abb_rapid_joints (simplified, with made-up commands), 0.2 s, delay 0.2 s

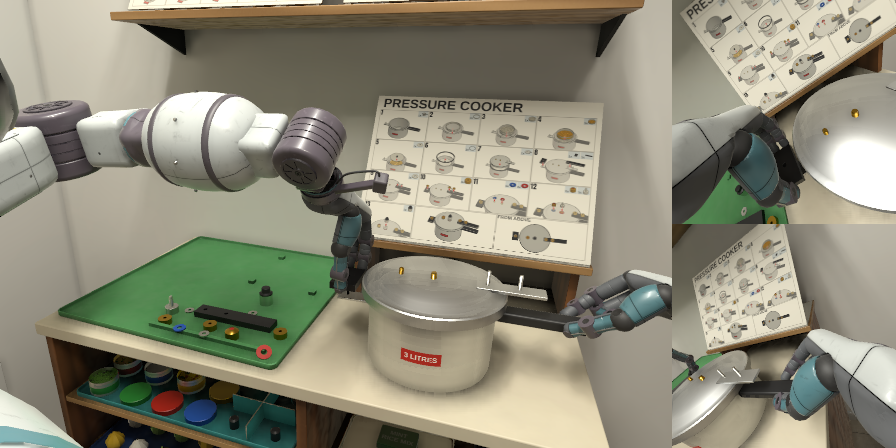R joints 98 61 -53 81 125 -59 9, 827 -321 109, -21 80 -57, 97 25 0, 11, tips 22 37 153, 23 81 154, 9 55 78. L joints 137 33 -91 113 64 -93 93, 737 18 133, -1 -1 -100, -97 -25 1, 63, tips 22 -15 153, 33 -98 154, 9 -98 154. Torso joints 292. Base. Camera 137 -352 455, 79 52 -32, 56 -83 1
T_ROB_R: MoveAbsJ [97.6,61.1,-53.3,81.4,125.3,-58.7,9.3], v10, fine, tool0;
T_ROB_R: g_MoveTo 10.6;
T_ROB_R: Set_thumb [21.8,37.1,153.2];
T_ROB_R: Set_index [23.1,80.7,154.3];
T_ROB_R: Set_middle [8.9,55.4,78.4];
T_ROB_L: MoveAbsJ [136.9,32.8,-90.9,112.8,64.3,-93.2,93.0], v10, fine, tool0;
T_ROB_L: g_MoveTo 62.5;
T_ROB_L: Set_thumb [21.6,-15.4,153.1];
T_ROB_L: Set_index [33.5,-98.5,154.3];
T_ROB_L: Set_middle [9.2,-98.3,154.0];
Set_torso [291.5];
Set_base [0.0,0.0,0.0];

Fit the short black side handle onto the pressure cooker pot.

T_ROB_R: g_MoveTo 0.0;
T_ROB_R: Set_thumb [26.0,67.5,142.6];
T_ROB_R: Set_index [28.2,52.6,143.6];
T_ROB_R: Set_middle [8.9,55.5,78.3];
T_ROB_L: MoveAbsJ [136.0,32.8,-91.2,113.1,63.3,-92.9,93.5], v30, fine, tool0;
T_ROB_L: g_MoveTo 47.6;
T_ROB_L: Set_thumb [22.7,-34.9,151.0];
T_ROB_L: Set_index [32.6,-88.5,153.3];
T_ROB_L: Set_middle [8.9,-88.1,152.0];
Set_base [0.1,-0.1,0.0];
